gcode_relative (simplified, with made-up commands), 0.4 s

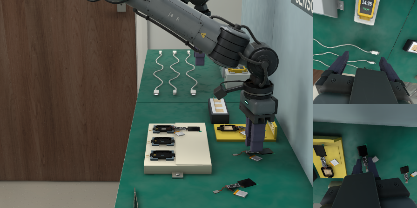R 559 -380 26, -1 0 -100, 23 -97 0, 21. L 451 104 109, 0 0 -100, 0 -100 0, 94. Base. Camera 366 -1435 521, -3 94 -35, 100 3 -1

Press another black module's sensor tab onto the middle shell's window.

T1 G91 G1 X-0.4 Y0.7 Z-8.4
